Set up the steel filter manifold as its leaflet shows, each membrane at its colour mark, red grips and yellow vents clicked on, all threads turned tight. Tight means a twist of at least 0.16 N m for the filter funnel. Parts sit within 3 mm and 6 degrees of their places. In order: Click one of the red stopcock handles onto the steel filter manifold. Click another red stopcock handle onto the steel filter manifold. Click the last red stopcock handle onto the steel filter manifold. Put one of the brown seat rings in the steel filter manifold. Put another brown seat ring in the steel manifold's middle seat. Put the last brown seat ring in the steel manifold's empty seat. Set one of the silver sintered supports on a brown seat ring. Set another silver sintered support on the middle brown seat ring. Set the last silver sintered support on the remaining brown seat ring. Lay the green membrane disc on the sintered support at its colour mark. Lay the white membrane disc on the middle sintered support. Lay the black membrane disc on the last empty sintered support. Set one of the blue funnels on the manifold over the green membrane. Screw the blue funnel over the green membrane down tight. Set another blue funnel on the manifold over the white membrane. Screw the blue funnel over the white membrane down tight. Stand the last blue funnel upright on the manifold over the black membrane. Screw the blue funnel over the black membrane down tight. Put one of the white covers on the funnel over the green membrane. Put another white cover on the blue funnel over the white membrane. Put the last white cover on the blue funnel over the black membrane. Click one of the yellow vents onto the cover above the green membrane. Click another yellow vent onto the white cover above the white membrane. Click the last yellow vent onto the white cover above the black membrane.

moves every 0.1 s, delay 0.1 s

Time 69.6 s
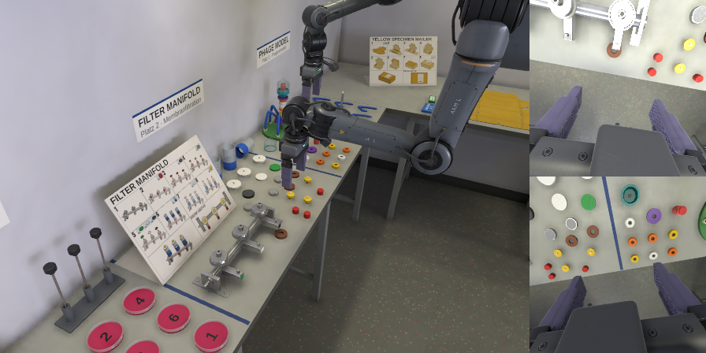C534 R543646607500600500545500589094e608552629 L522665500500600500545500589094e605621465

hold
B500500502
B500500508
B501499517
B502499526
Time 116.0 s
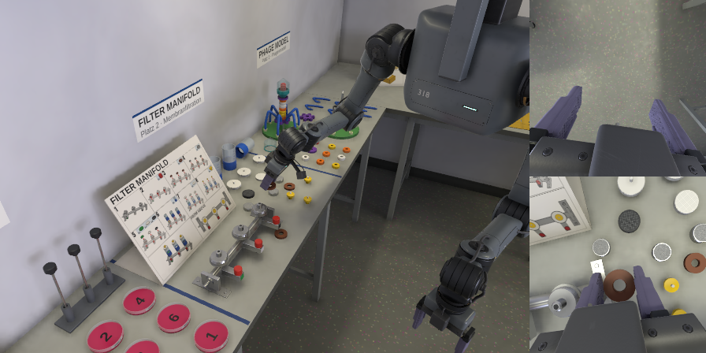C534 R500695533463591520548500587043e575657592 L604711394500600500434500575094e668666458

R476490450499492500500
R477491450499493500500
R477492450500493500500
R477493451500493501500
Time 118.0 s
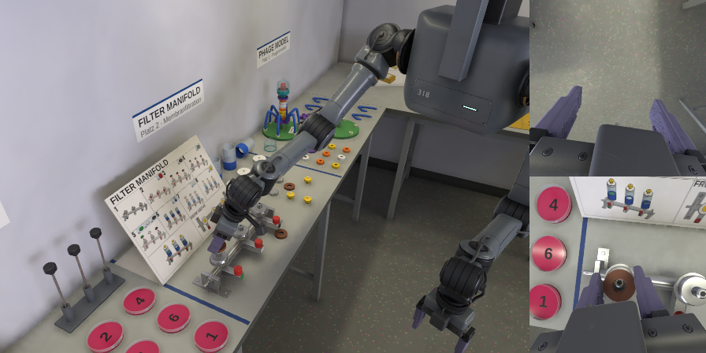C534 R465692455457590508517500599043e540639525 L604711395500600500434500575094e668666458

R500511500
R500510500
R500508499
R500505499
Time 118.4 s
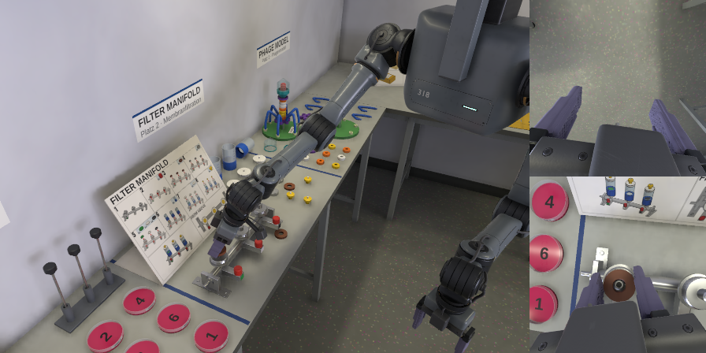C534 R465696455457590508517500599043e540639524 L604711395500600500434500575094e668666458

R500503500
hold
hold
hold
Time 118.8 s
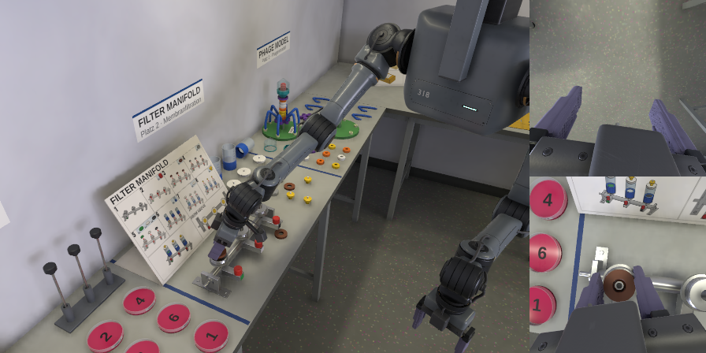C534 R465698455457590508517500599043e540639524 L604711395500600500434500575094e668666458

R500503500
R500506500
R500506500
R500503500499500500514
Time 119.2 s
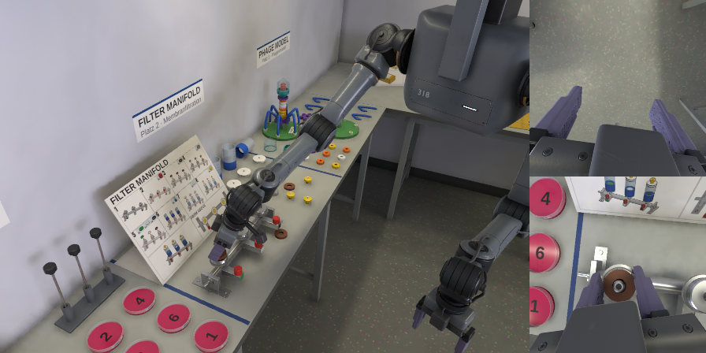C534 R465699455457590508517500599043e540639524 L604711394500600500434500575094e668666458

R500501500
hold
hold
hold
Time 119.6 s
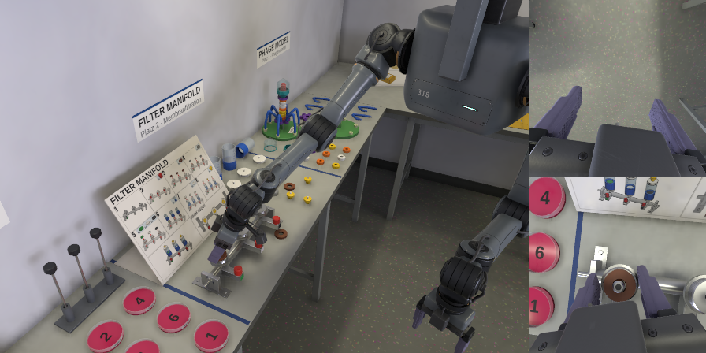C534 R465700455457590507517500599057e541639524 L604711395500600500434500575094e668666458

hold
hold
R500496500
R503491500
R516487500499501499500
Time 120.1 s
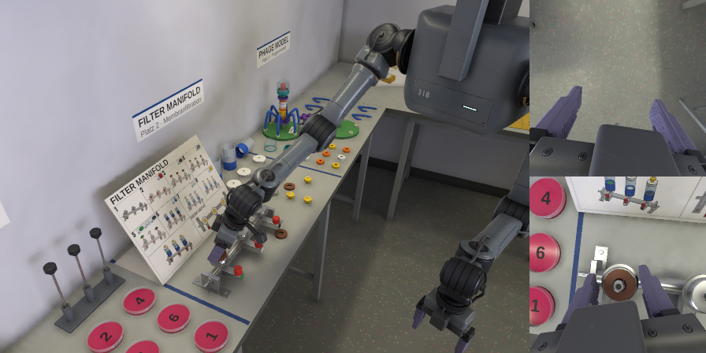C534 R465699455457590507517500599057e541639524 L604711394500600500434500575094e668666458

R531487503499502496500
R542492511498504494500
R546498520497505492500
R546503528496506491500
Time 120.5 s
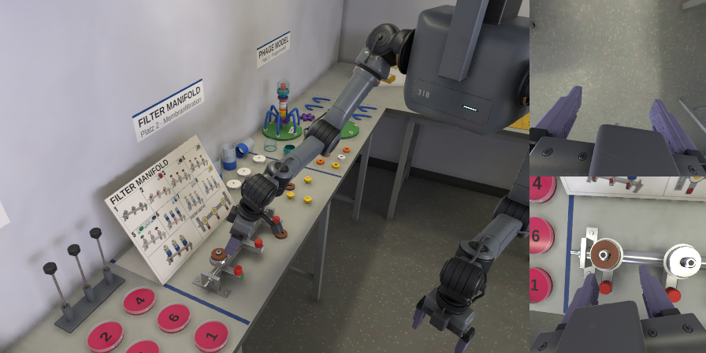C534 R477694457462592506520502598057e546646530 L604711394500600500434500575094e668666458

R545505531496506491500
R544507532497507490500
R542509534497507489500
R538512536497507489500e541518519
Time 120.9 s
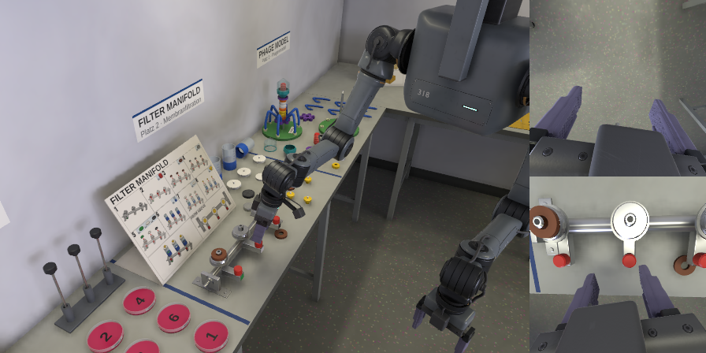C534 R499696472478597503531504595057e560658542 L604711395500600500434500575094e668666458

R535515538498507490500e541515518
R530520539499506491500
R523523539499506491500
R511524534499505493500
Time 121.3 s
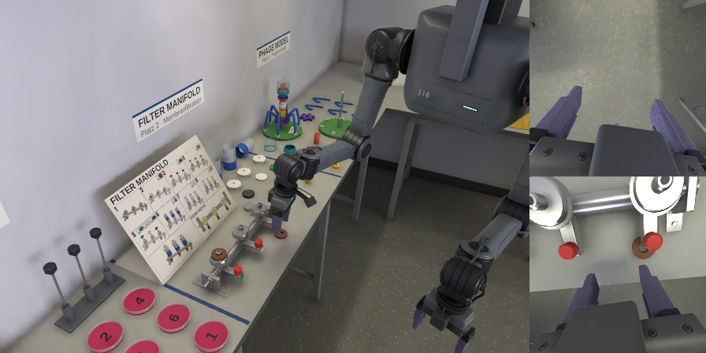C534 R513704489493600501540502592057e577665551 L604711395500600500434500575094e668666458

R502523526499503495500
R497517516499502497500
R496510508500501498500
R498505504
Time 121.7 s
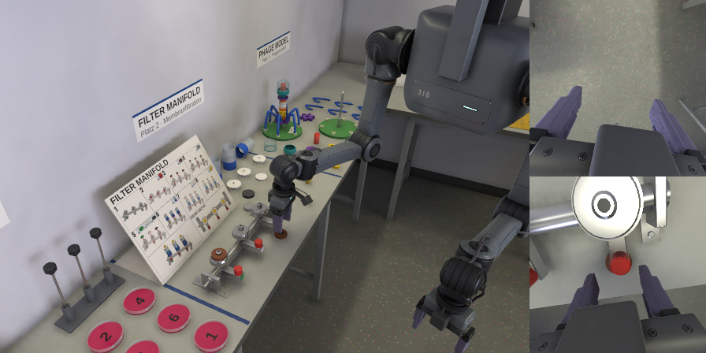C534 R514712499500600499544501590057e586666553 L604711395500600500434500575094e668666458

hold
hold
hold
R499507499
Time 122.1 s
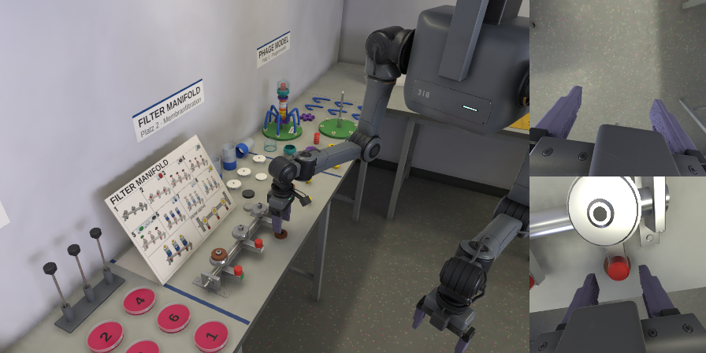C534 R513713500500600500545500590057e586666553 L604711395500600500434500575094e668666458

R499515499
R500519500
R501519500
R501515500
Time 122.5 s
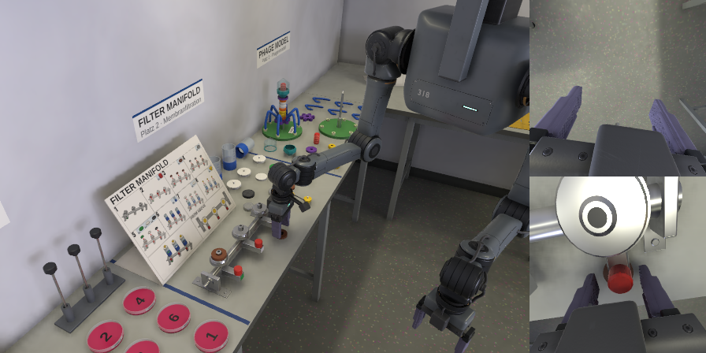C534 R513719500500600500544500590057e586666553 L604711394500600500434500575094e668666458

R500509500
hold
hold
R500500500500500500475
hold
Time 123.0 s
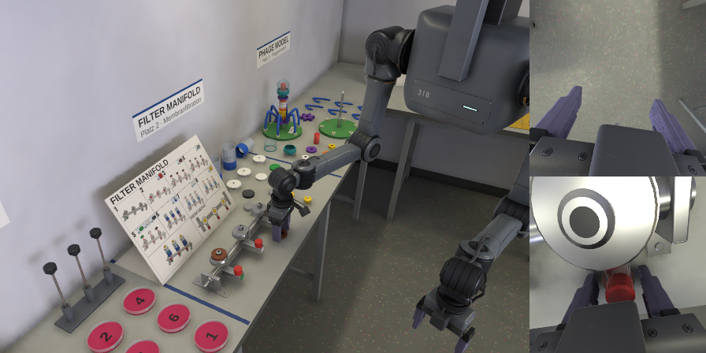C534 R513723500500600500544500590057e586666553 L604711394500600500434500575094e668666458

hold
hold
hold
hold
hold
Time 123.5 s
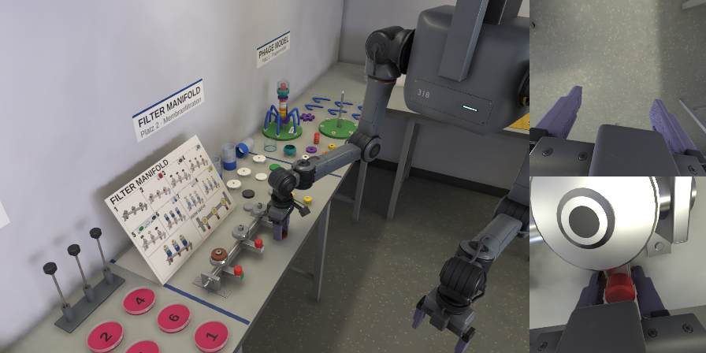C534 R513723500500600500544500590043e586666553 L604711394500600500434500575094e668666458

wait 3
R503499498
R506498497
R508498496
R509498496
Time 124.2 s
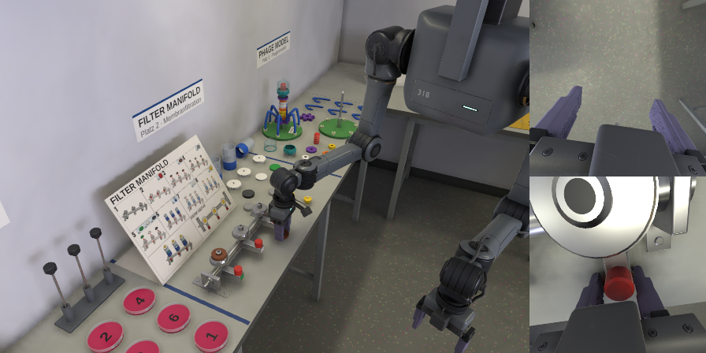C534 R515722499500600500544500590043e587666554 L604711394500600500434500575094e668666458

R506495497
R501489497
R496478487
R492468476
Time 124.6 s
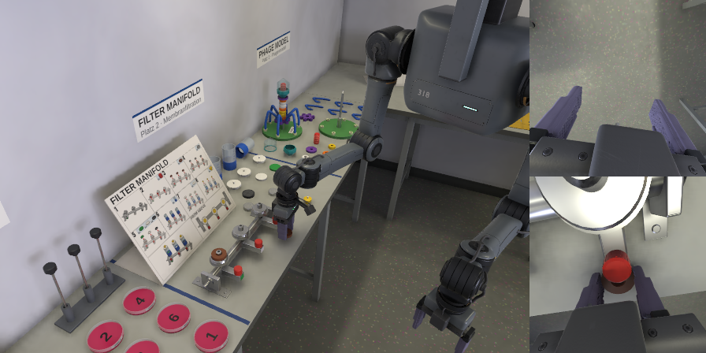C534 R517720497500600500545500590043e588666554 L604711395500600500434500575094e668666458

R484463470
R476463470
R469466473
R464469478
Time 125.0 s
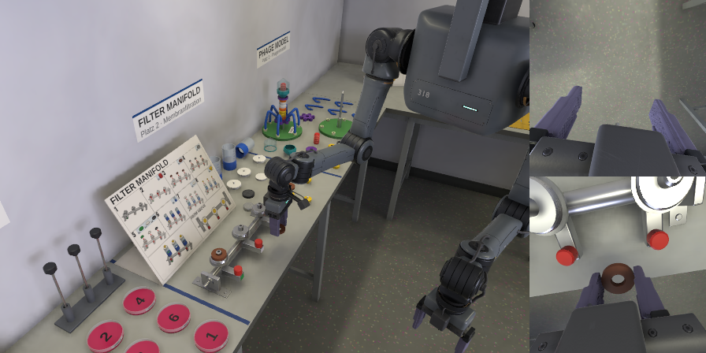C534 R509703484500600500544500590043e577664545 L604711394500600500434500575094e668666458

R458475485
R454481493
R458490503
R466498509
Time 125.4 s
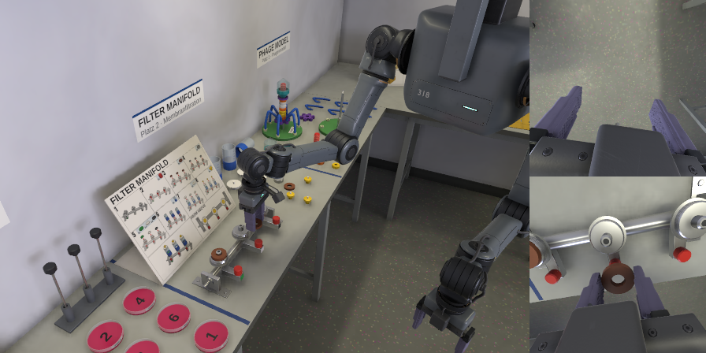C534 R490693478501600500544500590043e561657534 L604711394500600500434500575094e668666458

R478503510
R487503508
R494502504500500501500
hold
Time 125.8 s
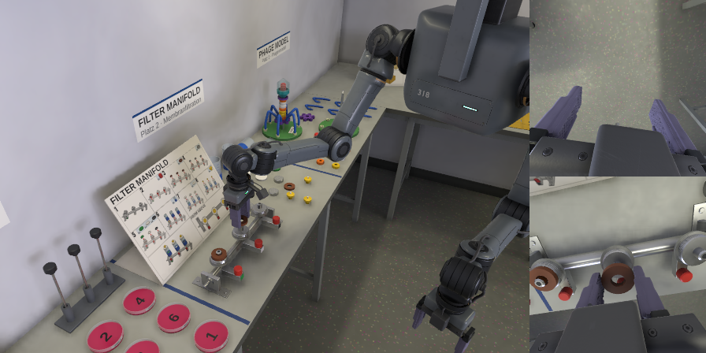C534 R481693482500600500544500590043e555653532 L604711395500600500434500575094e668666458

hold
hold
R501504500
R501508500
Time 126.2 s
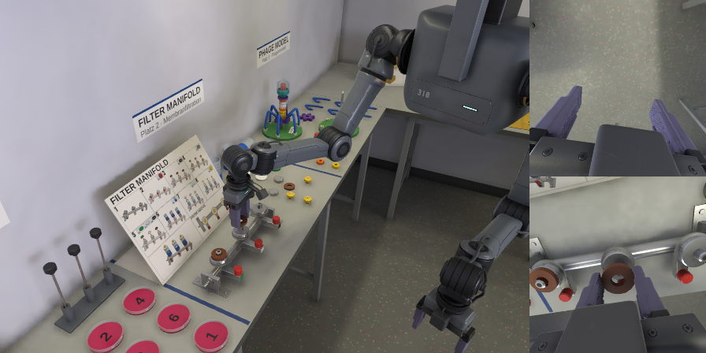C534 R481694482500600500544500590043e555653533 L604711394500600500434500575094e668666458

R501511500
R500511500
R500508500
R500504500
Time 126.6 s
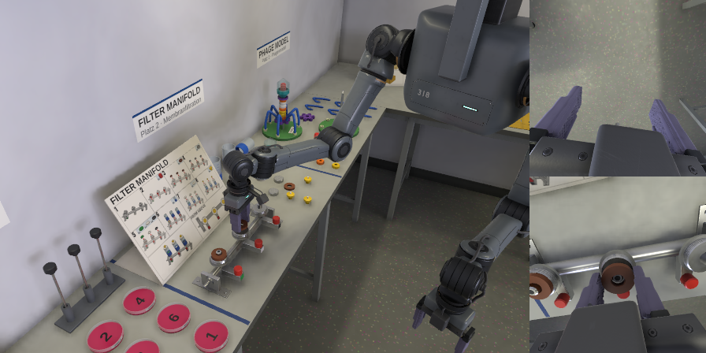C534 R481698482500600500544500590043e556654533 L604711394500600500434500575094e668666458

R500502500
hold
hold
R500503500
R500507500
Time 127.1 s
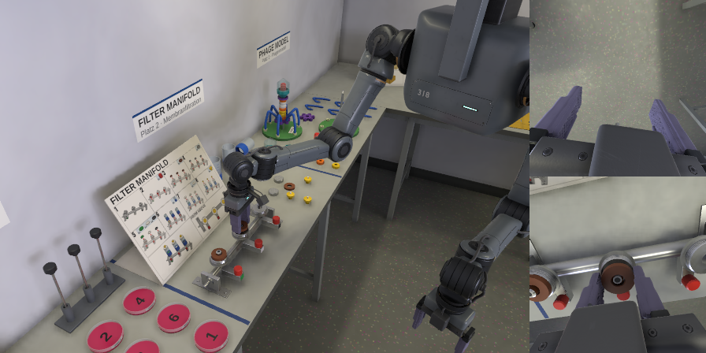C534 R481699482500600500544500590043e556654533 L604711394500600500434500575094e668666458

R500507500
R500504500500500500514
hold
hold
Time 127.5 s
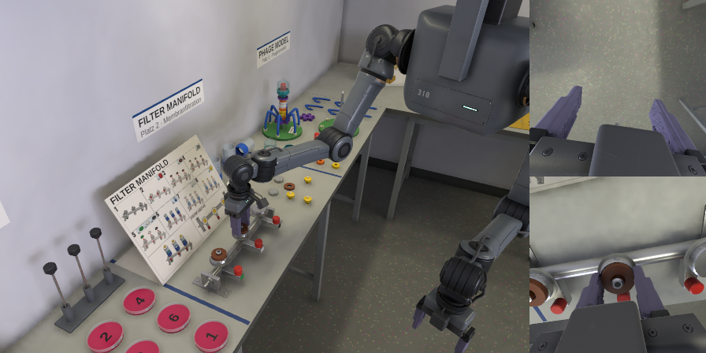C534 R481702482500600500545500590043e556654533 L604711394500600500434500575094e668666458

hold
hold
hold
R500499500
R500495500
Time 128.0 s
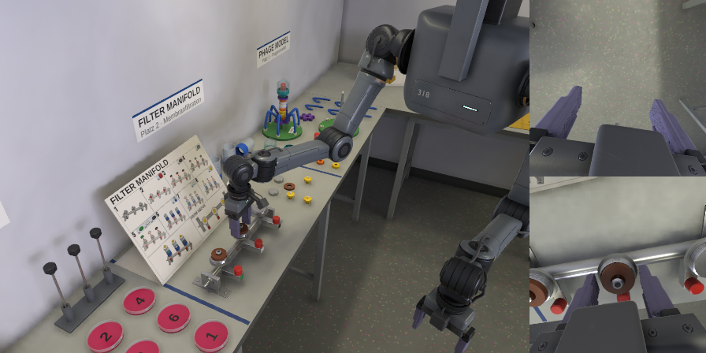C534 R481702482500600500545500590057e556654533 L604711394500600500434500575094e668666458

R501489501
R505479511500500501500
R511473523501499503500
R517480536502499504500
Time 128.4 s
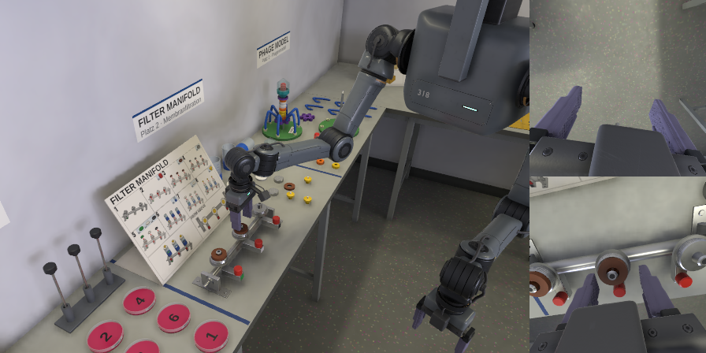C534 R483695485498600500544501590057e557655534 L604711394500600500434500575094e668666458

R521489544502498505500e528518532
R523497548502497506500e533517535
R523504548503498506500e534514539
R522508548503498506500e535511541
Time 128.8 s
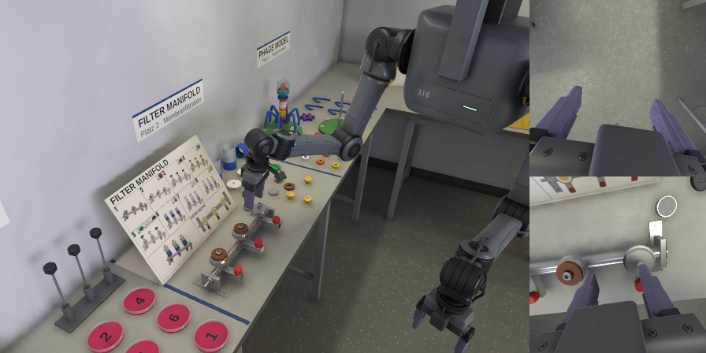C534 R492690505489599503541502591057e568662548 L604711394500600500434500575094e668666458

R521510548503497507500e537507542
R522512548504497507500e539503543
R522513547504498507500
R521514546503498507500
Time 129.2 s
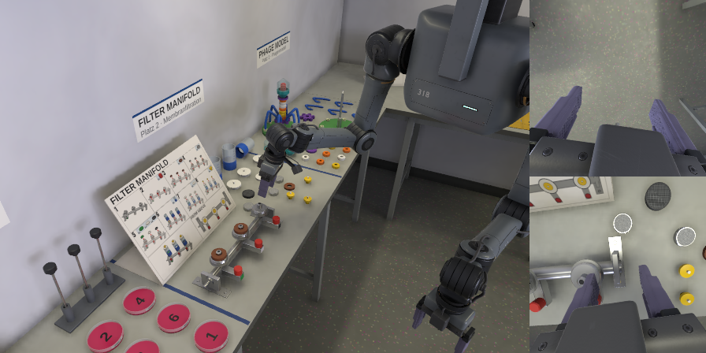C534 R501695526479597507537502593057e584666567 L604711395500600500434500575094e668666458

R521515546503498507500
R521516545503498507500
R521517545503498507500
R521518545503498506500
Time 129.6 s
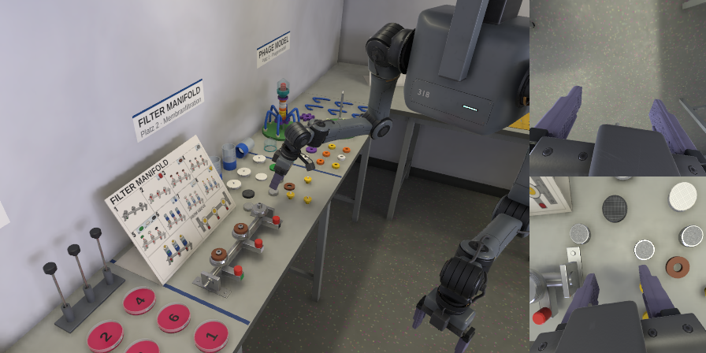C534 R510702547468594510534502594057e603661586 L604711395500600500434500575094e668666458

R520518543503498505500
R518516537503498504500
R515513531502499504500
R510509521e513484517
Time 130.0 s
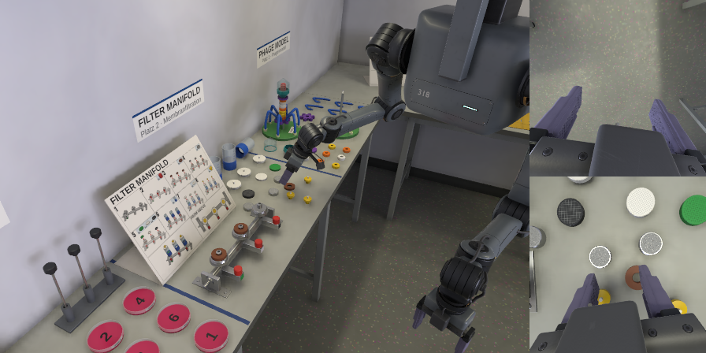C534 R519709565460591513531500595057e617651601 L604711395500600500434500575094e668666458

R506505512501499501500e507491508
R502502506e503496504
Re501499501
hold
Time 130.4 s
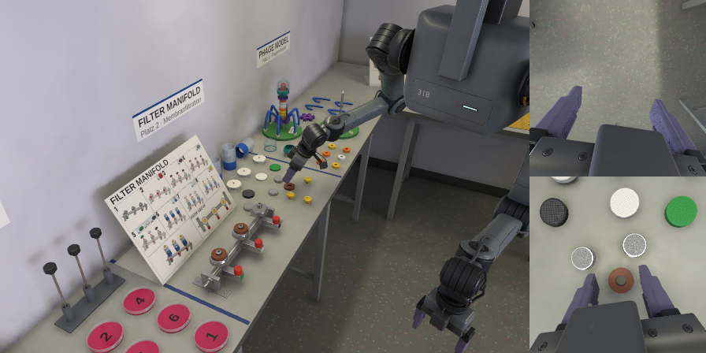C534 R521711569458590513530500595057e621646606 L604711394500600500434500575094e668666458

hold
R500508500
R500516500
R500519500
R500519500
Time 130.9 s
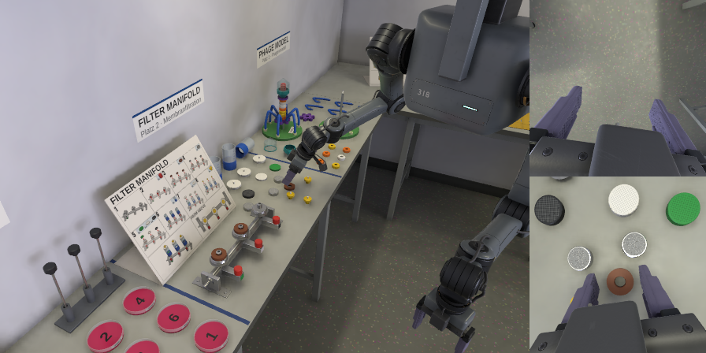C534 R521715570459590513531500595057e620645607 L604711394500600500434500575094e668666458

R500515500
R500509500
hold
hold
